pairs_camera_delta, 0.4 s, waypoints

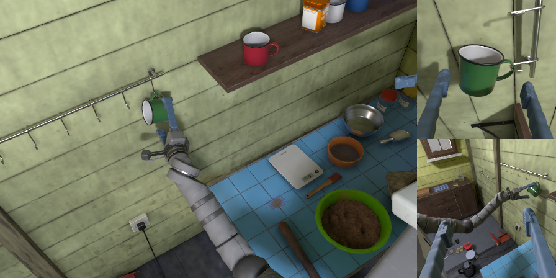R 446 -76 846, -93 31 22, -11 -77 63, 124. L -147 -74 1286, -30 -69 66, 23 -72 -65, 124. Camera 2016, -8 -65 -76

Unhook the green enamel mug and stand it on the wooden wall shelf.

R: position x=+0 y=+0 z=+0 | L: position x=-21 y=-38 z=+35 rotation rx=-0.2 ry=-2.6 rz=-3.0
